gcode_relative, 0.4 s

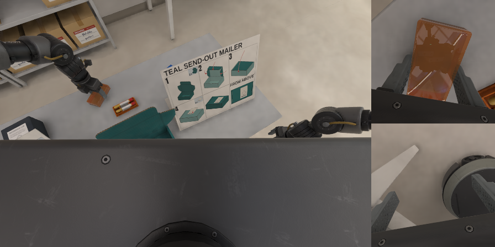R 265 -427 749, 0 0 -100, -100 0 0, 110. L 523 438 802, -1 0 -100, -31 -95 1, 58. Base. Camera 105 0 1489, 35 0 -94, -1 -100 0

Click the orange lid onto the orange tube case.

T2 G91 G1 X24.7 Y-53.3 Z27.3 A0.0 B-0.1 C-11.5 S48.2
